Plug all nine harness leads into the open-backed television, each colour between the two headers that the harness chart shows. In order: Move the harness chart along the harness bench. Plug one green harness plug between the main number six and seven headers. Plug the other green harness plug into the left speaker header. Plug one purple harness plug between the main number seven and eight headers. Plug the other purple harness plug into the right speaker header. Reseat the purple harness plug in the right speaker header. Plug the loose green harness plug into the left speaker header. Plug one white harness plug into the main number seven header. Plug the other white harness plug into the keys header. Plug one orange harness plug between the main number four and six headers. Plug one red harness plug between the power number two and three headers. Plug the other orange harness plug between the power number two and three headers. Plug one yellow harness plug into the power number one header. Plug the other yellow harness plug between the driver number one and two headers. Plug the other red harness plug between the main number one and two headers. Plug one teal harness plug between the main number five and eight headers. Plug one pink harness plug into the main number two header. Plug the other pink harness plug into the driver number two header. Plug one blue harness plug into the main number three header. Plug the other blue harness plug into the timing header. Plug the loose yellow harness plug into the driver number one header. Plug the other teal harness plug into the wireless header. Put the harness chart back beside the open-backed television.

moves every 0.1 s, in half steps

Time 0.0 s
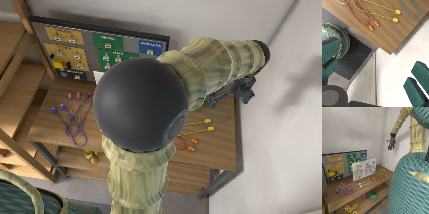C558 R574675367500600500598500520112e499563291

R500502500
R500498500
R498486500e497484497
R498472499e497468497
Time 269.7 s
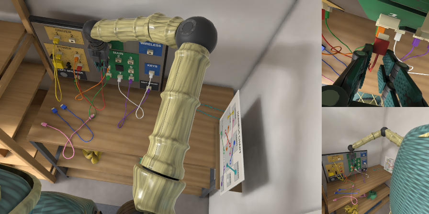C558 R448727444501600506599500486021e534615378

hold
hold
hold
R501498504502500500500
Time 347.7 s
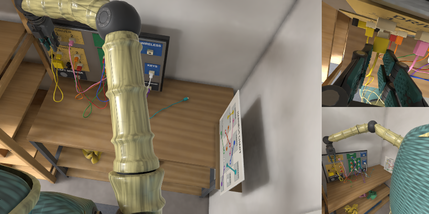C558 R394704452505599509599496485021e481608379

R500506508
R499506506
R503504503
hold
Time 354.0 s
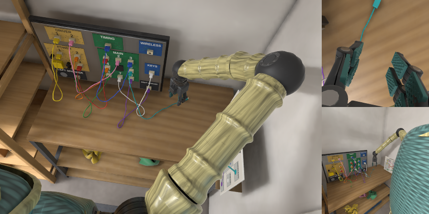C558 R545757423505600504561500421053e586615349

R581574528502514500500e516554508
R566570536500512500503e506552517
R531560554500508500500e484548535
R502552567502504500500e466546547
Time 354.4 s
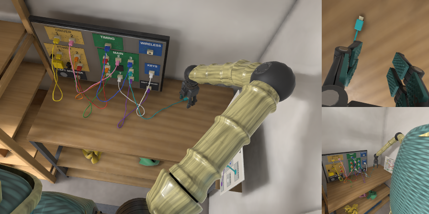C558 R559773431505600503553500415056e586628353

R482538564e463536544
R479526548e471524532
R484510526
hold
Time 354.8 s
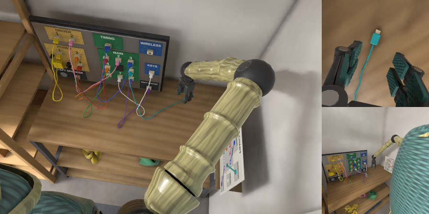C558 R556779441506600503553500415056e580635361

hold
hold
hold
hold
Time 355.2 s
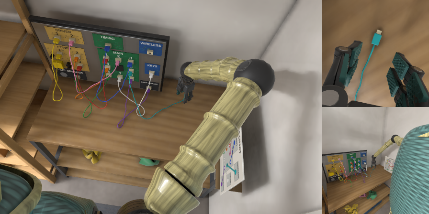C558 R556779441506600504553500415056e580635361

hold
hold
R498500500
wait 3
R499518502500504500473
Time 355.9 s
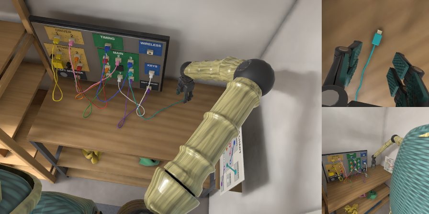C558 R556779441506600504553501415056e580635361

R499538506498508500500
R499548506498510500500
R499544506499508502500
R499534502500506502500
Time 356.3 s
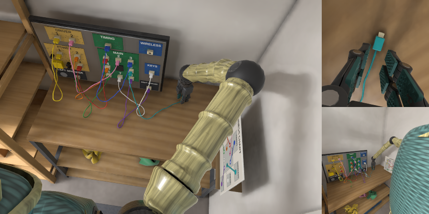C558 R556788443505600502547499412029e576641365

R499524502e499516504
R498520500
R500520498
R498514499
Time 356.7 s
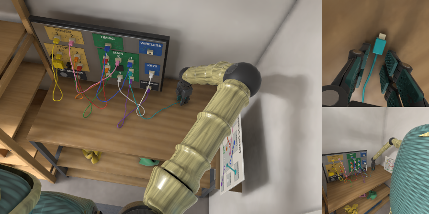C558 R556792443505600502546500411029e575645366

R498504500
R498502500500500500490
R500502500500500500490
R500500498500500500476
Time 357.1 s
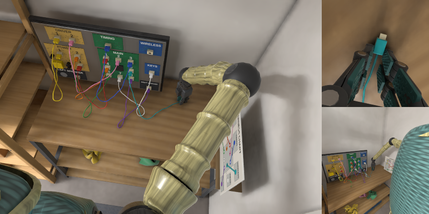C558 R556793443505600502546500411016e575645366

hold
hold
hold
R498502500
hold
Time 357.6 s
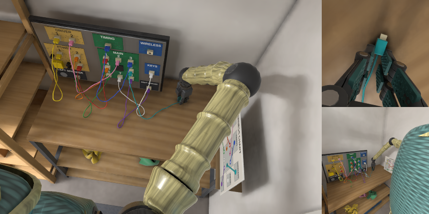C558 R556793443505600502546500411015e575645366

hold
R500484500
R497466495500498500500
R488446468500490500500e524446472
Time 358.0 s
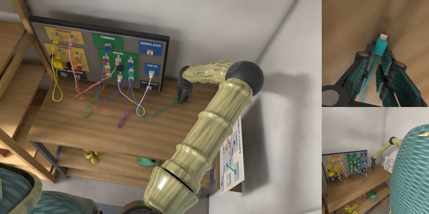C558 R555788442504600503548500412015e576642365

R477438436500482498500e535430457
R468434415500478498500e537426450
R463434406498474500500
R459432413496474501500
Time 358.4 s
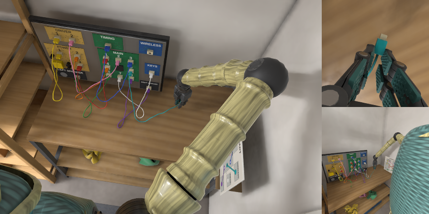C558 R549773424504600504562501422015e584627355

R453428423496474499500
R444422435498472499500e514434456
R439416449498472500500e514442456
R434408462498474500500e505442462
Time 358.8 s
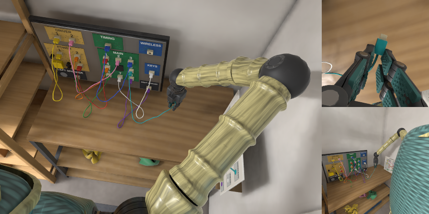C558 R537755411503600505577501436015e587613346

R431406471498474499500e497442468
R427406476498472499500e492446473
R425404479498472500500e490446474
R428402484500474500500e488448474
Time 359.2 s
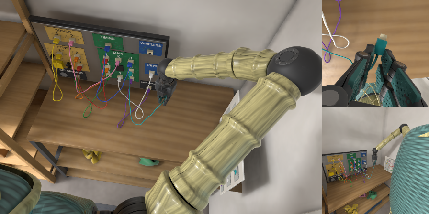C558 R523737407503600505587500450015e585601340

R430402490500474500500e486454477
R433406506498472500500e482460486
R438408525498472500500e480468494
R446410548500472500500e476474504
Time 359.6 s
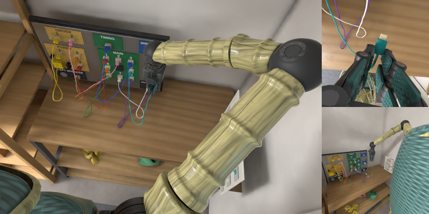C558 R509716408502600506595500469015e582592337

R453416563500474500500e472480511
R464432572500478500500e470490520
R475452578502482500500e470498528
R491480582e471508534
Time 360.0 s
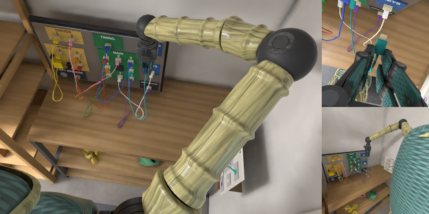C558 R501700425501600506599500486015e575590342

R502504580e474516537
R507522564
R506528542
R502520518502500500500
